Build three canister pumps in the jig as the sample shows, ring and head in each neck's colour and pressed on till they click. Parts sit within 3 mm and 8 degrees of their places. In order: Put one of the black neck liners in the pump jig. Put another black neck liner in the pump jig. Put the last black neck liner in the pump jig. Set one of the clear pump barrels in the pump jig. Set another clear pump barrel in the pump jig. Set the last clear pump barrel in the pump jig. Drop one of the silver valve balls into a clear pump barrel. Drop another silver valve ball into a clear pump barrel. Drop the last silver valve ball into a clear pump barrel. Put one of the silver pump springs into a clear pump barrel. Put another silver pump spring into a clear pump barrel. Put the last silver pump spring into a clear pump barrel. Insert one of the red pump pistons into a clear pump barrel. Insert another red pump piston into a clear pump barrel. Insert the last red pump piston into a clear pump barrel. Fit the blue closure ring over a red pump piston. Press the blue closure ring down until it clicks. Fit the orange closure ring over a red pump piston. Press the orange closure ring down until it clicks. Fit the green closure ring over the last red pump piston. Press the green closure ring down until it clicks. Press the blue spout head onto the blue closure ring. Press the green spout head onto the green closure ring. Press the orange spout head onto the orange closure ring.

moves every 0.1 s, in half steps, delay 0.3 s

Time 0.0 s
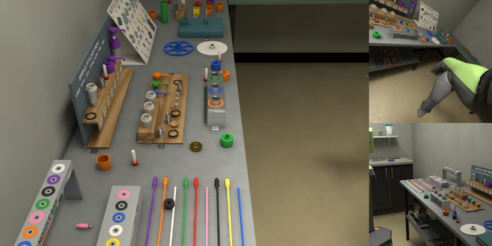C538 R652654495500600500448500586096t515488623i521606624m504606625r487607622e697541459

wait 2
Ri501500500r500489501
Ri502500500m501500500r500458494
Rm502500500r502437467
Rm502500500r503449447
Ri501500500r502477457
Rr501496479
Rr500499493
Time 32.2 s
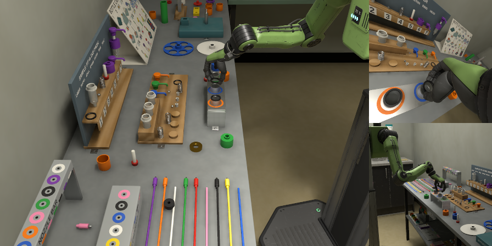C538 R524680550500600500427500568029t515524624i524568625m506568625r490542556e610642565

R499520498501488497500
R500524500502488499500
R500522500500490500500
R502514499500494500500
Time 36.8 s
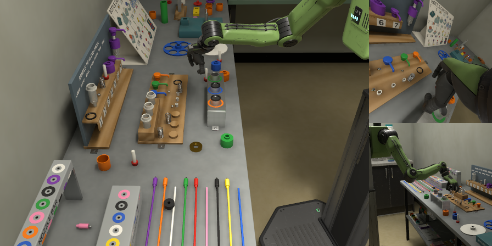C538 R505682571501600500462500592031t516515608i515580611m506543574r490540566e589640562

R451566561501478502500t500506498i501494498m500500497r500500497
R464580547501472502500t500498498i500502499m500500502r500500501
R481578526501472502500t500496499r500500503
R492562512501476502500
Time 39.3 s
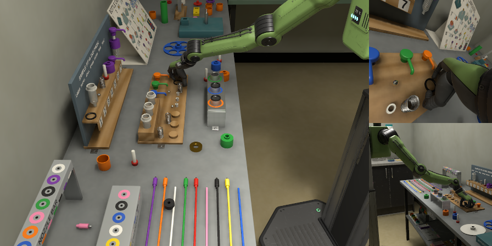C538 R488710592500600500440500580022t517521607i517573608m506543574r490540566e570635555

R500502500t500500499i500498499m500500499r500500499
Rt500502499i500498499m500500497r500500497
Rt500504499i500497499
Ri500497500m500500497r500500497
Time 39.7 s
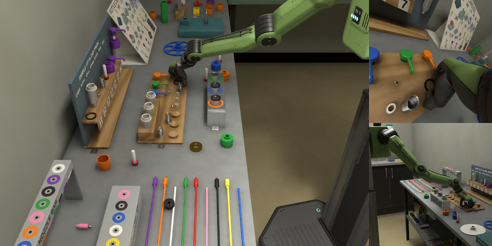C538 R488710592500600500440500580020t516522607i517569607m506543574r490540566e570635555

Ri501496500m500500497r500500497
Rm500500497
Rm500500497r500500497
hold
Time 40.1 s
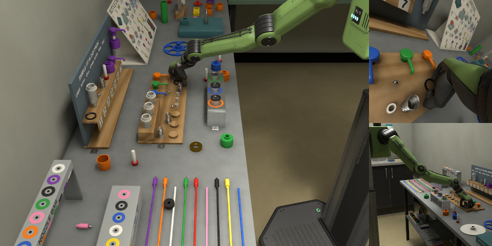C538 R488710592500600500440500580019t516522606i517569607m506543571r490540563e570635555

R500498500i500496499m500500497r500501497
R500490500500504500500
R501476497500508500500
R502462490500510500500m500501499r500501499
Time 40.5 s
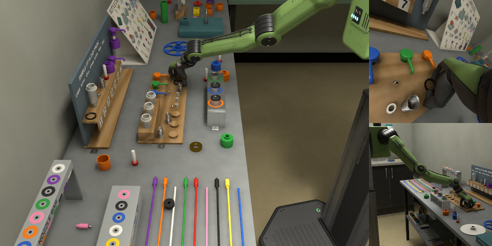C538 R488710592500600500440500580019t516523607i518569607m506543567r490541559e570635555

R509454472500508500500
R519448444
R527448422500496500500
R531454412500488500500
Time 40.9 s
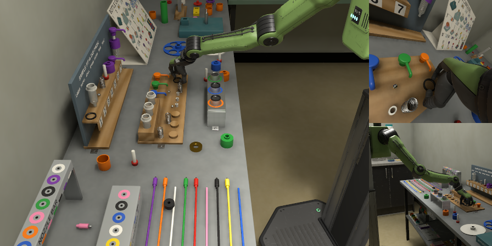C538 R488705590500600500445500583018t517523606i517569608m506544565r490542557e572635556

R531460407499482498500
R529464404499476498500
R529464404499472498500
R531464403499470498500
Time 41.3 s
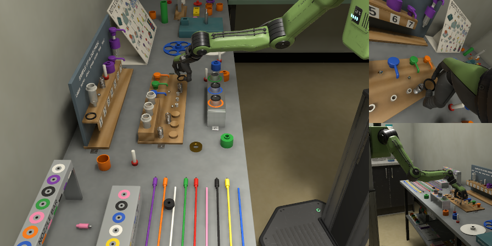C538 R493695578499600500443499582018t517523606i517569608m506544565r490542557e582640558

R531464403500468500500
R529464404500466500500
R527468413500468500500
R520474432500474500500
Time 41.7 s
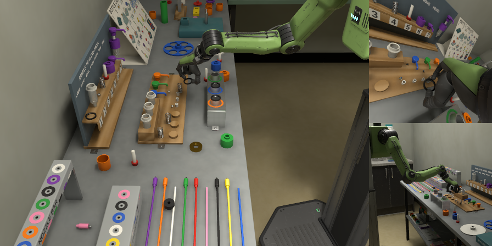C538 R500686556500600500427500568018t517523606i517569608m506544565r490542557e591644557

R515484454499484498500
R505494478499492498500
R500500491
hold
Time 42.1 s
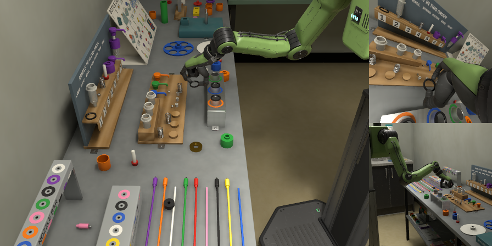C538 R506680541500600500414499551018t517523606i517569608m506544565r490542557e596647552

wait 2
B500500498
B500500489
B500500473
R501500502 B500500454
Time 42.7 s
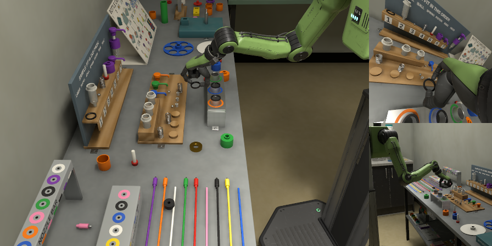C538 R506680539500600500413500549018t517523606i517569608m506544565r490542557e596648551

R502500504 B500500441
R503500503 B500500436
R503500501 B500500440
B500500451
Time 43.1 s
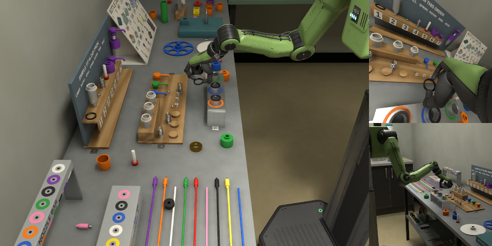C538 R510680548500600500417500555018t517523606i517569608m506544565r490542557e601648554

B500500469
R497500499
R497500497
hold
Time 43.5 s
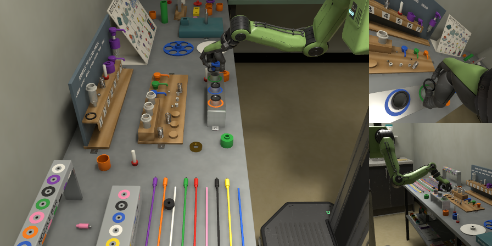C538 R523680567500600500426500568018t517523606i517569608m506544565r490542557e615648559

hold
hold
hold
R500514500500498500500
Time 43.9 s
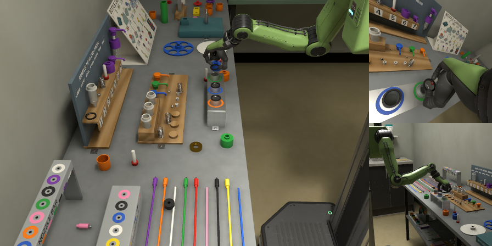C538 R526680571500600500429500570018t517523606i517569608m506544565r490542557e616648559

R499526498500494500500
R502522499
R500508500
hold
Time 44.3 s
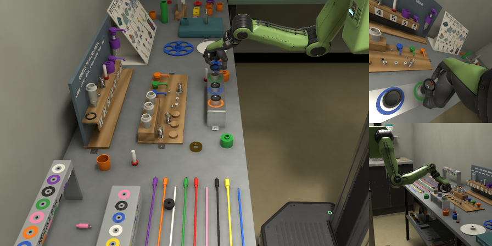C538 R526681571500600500428500570018t517523606i517569608m506544565r490542557e616648559

hold
R502510504
R502518505
R502522505
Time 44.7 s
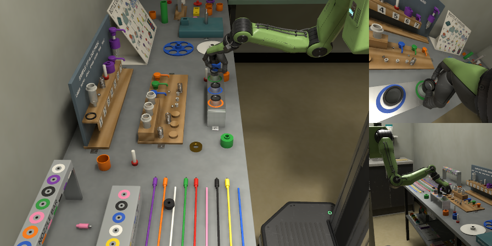C538 R526683571500600500427500568018t517523606i517569608m506544565r490542557e617649559

R501520502501498502500
R500514500
R500506500500498500500
hold
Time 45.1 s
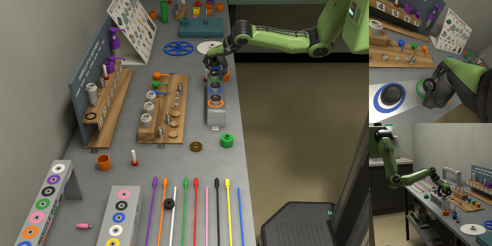C538 R526687572500600500427500568018t517523606i517569608m506544565r490542557e618649558

R500502500
Rt500501500
Ri500499500
R500500500t500499500i500501500
Rt500498500i500502500
Rt500499500i500501500
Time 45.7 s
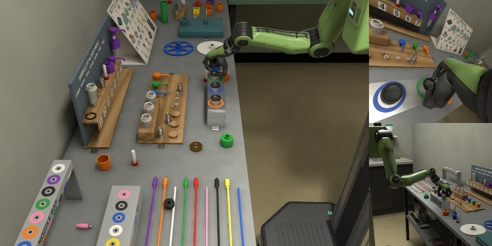C538 R526688572500600500426500567018t517523607i517569607m506544565r490542557e619649558

Rt499496500i499506500m500500503r500499503
Rt499493501i499508501m500499506r500499505
Rm500500506r500499505
Rm500500506r500499505
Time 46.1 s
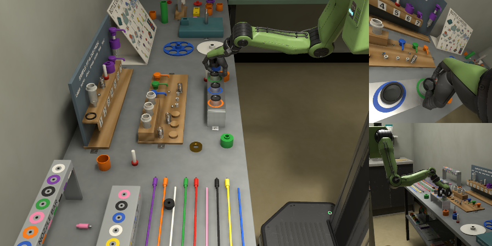C538 R526688572500600500426500567021t517522607i517570607m506544565r490542557e619649558

Rr500499504
R500496500500502500500
R500486500500504500500m500500501
R500478500500504500500r500500501
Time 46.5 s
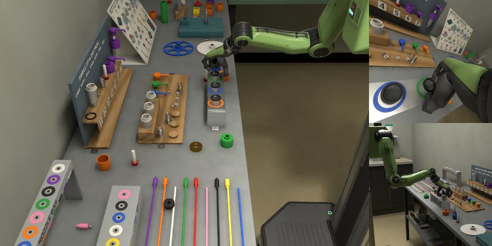C538 R526688572500600500426500567031t516515608i516578608m506544572r490541564e619649558

R500482500
hold
hold
hold
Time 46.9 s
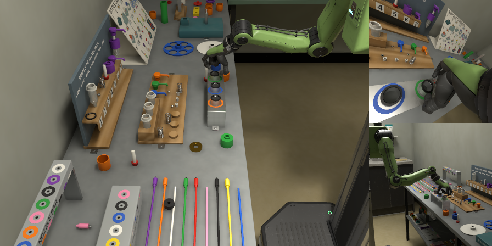C538 R526685572500600500427500569031t516515608i516578608m506544574r490540566e618649559

R500480500500504500500
R500464500500508500500
R500470500
hold
hold
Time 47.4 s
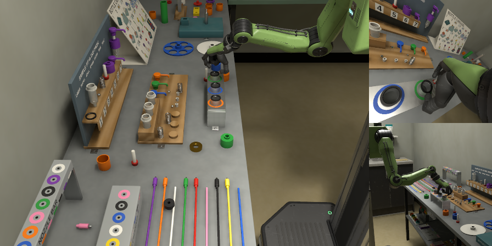C538 R526683572500600500428500569031t516515608i516578608m506544574r490540566e618648559

hold
Rt500500501i500502502m500500501
Rt501496508i500507510m500501512
Rt503487514i502517515m499513533
Rt501479514i505521513m499541547
Rt498478508i507517506m500555537
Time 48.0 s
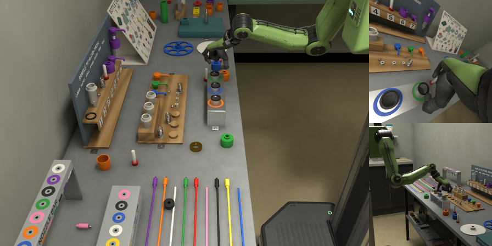C538 R526680572500600500430500571031t516515608i516579609m506544574r490540566e616648560

Rt500485502i506508501m501544519
Rt498493499i503503499m501528502
Rm501512499
hold
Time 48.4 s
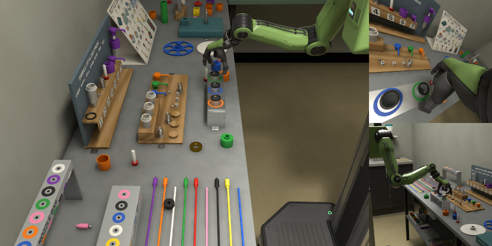C538 R526680572500600500430500571081t517494624i520603625m505579623r490540566e616648560

hold
R487478495499502498500t500508502i501494500m500491500
R469462490497502499500t500512501i501491499m500487500
R439470477495494498500t500512501i500491499m500488500
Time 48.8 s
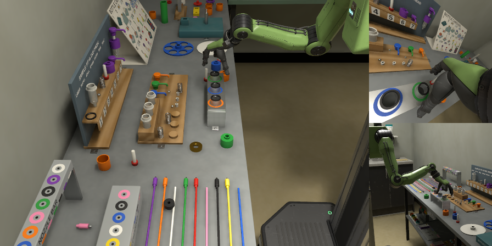C538 R526680572500600500430500571096t515487623i523602626m506606625r490540566e616648560

R417496467493484494500t500512500i500491499m500488500
R405514455493474494500t500512500i500487500m500488500
R407522447494470496500t500512500i500487500m500488500
R414522440495468498500t500511500i500487500m500488500
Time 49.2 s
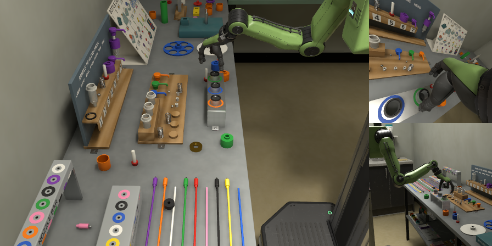C538 R520675570501600498429502571080t515498624i524593625m506594625r490540566e608648557

R416516434496468500500t500511500i500495500m500489500
R420512428496468502500t500509500i500495500m500495500
R421508426497468503500t500502500i500497500m500496500
R426504421499466503500t500503500
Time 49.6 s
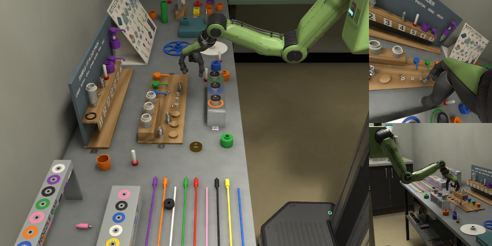C538 R501678559505600494417508555052t515512624i524578625m506580625r490540566e591647546

R429498415499466503500m500497500r500500499
R435494413500468504500m500499500r501500500
R439490411501468506500t500503499i500498500m500498500r500500499
R442488410502466505500t500501500i500499500m500501500r500500501
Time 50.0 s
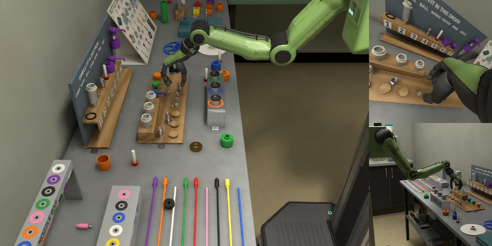C538 R487680546506600494408508537039t515519625i524573625m506573625r490540566e578643535

R445486406502466505500
R449490405503466507500t500499500i500501500
R456498406503468507500
R469514426502476505500
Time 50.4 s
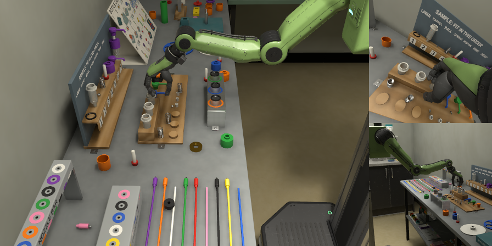C538 R474679529505600496401505514034t515522624i524572625m506571625r490540566e567636525

R481524452502486504500
R492522477501494502500
hold
hold
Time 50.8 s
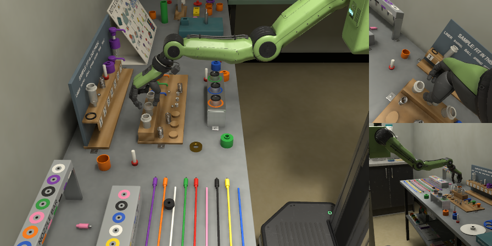C538 R463678508501600499401501490036t515522624i524572625m506572625r490540567e559628516

R502500499501500502500
R501500497
R499500498500500500500
hold
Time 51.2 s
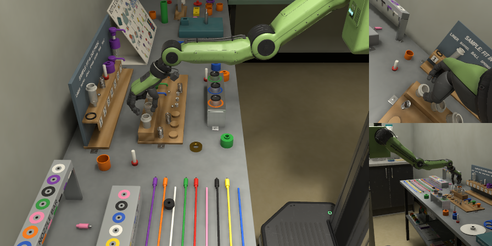C538 R462681506500600500401500487036t515522624i524572625m506572625r490540567e558626515

hold
R503514501
R503528503
R503532503
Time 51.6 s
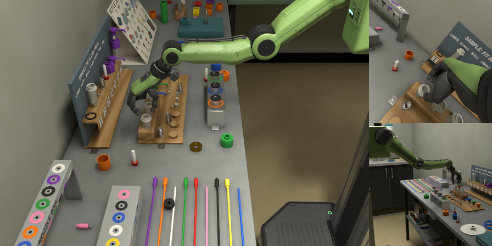C538 R462681505500600500401500486036t515522624i524572625m506572625r490540567e558626515

R501522502
R500512500
hold
hold
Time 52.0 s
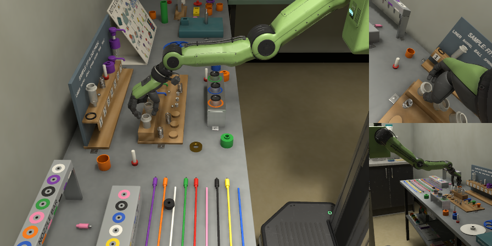C538 R462685506500600500401500487036t515522624i524572625m506572625r490540567e558626515

Rt500504500i500497500m500496500
Ri500496500m500495500
Rt500504500i500496500
Rt500503500i500496500m500495500
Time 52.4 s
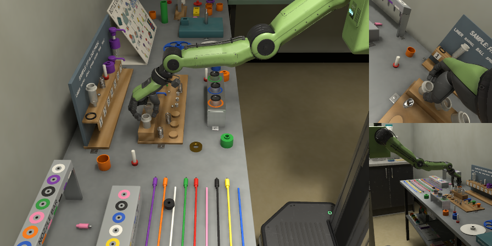C538 R462687506500600500401500487036t515522624i524572625m506572625r490540567e558626516

Rt500503500i500496500m500495500
Rt500503500i500496500m500495500
Rt500499500i500496500m500500499
Rt500501500i499500500m500498499
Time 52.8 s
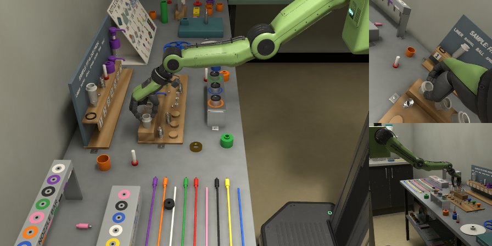C538 R462687506500600500401500487026t515526624i524567625m506567625r490540567e558626516

Rt500508498i500498499m500496498r500500498
Rt501514497i499496499m500493498r500500497
hold
Rm500492497r500500497
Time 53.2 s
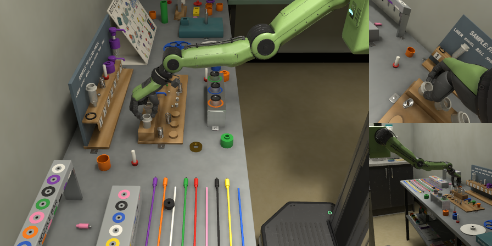C538 R462687506500600500401500487025t515525624i523565625m506566625r490540567e558626516

Ri499494498m500491497r500500497
hold
Rr500500497
R500498500
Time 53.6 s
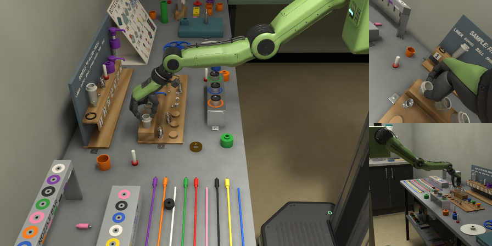C538 R462687506500600500401500487023t515528624i523565626m506566626r490540563e558626516

R500482500r500501497
R500462500
R502450499
R504448500i500495499r500501498
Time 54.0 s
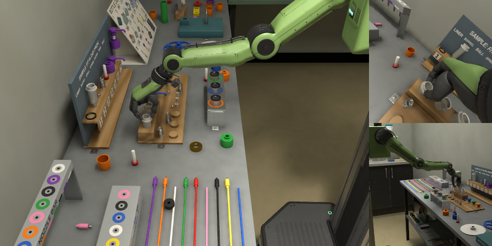C538 R462687506500600500401500487023t515528624i523565625m507566626r490540559e558626516

R515444504t501512497i500493499m500494498
R529442511
R558450522500502500500i499493498r500501499
R584460531500506500500t501514496i498493498m499494498
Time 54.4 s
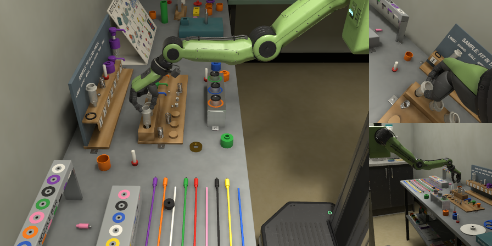C538 R463677506500600500401500487021t515528624i524565625m507563625r490542557e559628515

R600472537500508500500t501516495i498492497
R602476538500510500500t502517495m499493497
R605480539499512498500i499491497
R603480540501514497500
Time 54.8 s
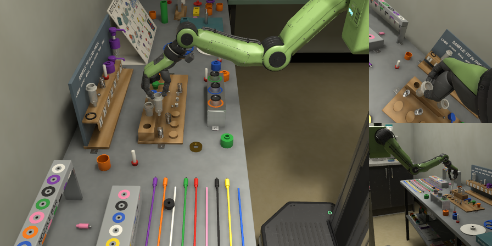C538 R476667511499600500401499489021t515528624i524565625m506563625r490543556e568637516

R604480541501514497500
R605480539499516498500
R605482539499518498500
R600486539499520498500
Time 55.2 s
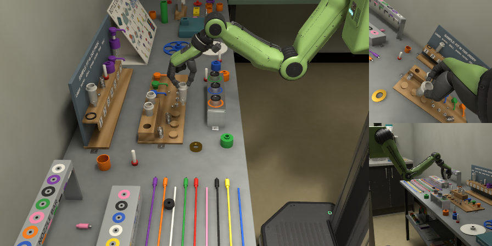C538 R497662519499600500400499498020t516529624i524565625m506563625r490543556e584648519

R580500532501516497500
R558514522502512499500
R530514513
R511506504500504500500t500511497i499493498m500496499
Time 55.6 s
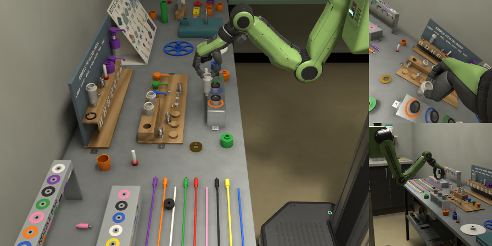C538 R518659526499600500401499511020t516529624i524565625m506563625r490543556e599654525

hold
R498500501499500498500
R498500501
hold
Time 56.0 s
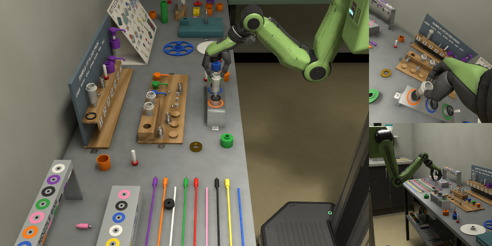C538 R524661529499600500401499514020t516528624i524565625m506563625r490543556e607656528

R500500500500500500500
hold
R502504499503496501500
R502514499507492501500
R503522501507490501500
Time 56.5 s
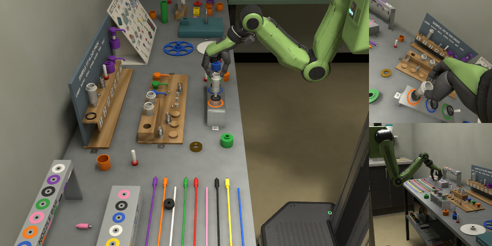C538 R523661529500600500401500515021t515528624i524565625m506564625r490543556e606656528

R502530499
R502532499
R500530500
R500528500500500500500
